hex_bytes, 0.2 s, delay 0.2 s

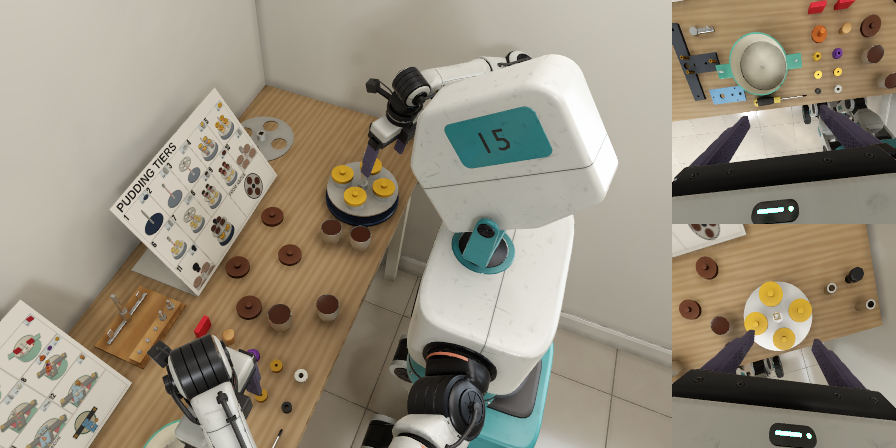R 121 949 905, -14 98 15, 74 0 68, 105. L -157 862 239, 0 100 0, 38 0 92, 128. Base. Camera 1123, 0 80 60, 100 -1 0

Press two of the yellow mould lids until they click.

8737D680682773466B2E1800800800800800800000800800800
